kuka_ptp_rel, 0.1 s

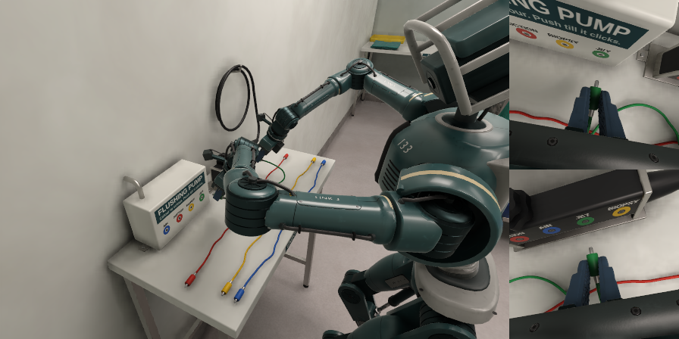R joints 106 33 -120 96 71 -55 74, 583 -160 932, 50 -1 -86, -3 -100 -1, 13. L joints 96 27 -104 91 68 -66 72, 589 104 936, 48 0 -88, 3 -100 2, 13. Torso joints 379. Base. Camera 138 697 1508, 40 -74 -55, -88 -47 -1

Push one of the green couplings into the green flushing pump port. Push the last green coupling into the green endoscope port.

R: PTP_REL {A1 -1.24, A2 -0.38, A3 -0.31, A4 -0.95, A5 -0.87, A6 1.05, A7 0.16}
R: GRIP(0.1)
L: PTP_REL {A1 -0.46, A2 -0.64, A3 -1.26, A4 -1.16, A5 -0.32, A6 1.52, A7 0.23}
L: GRIP(0.0)
SET_torso({t1 1.6})
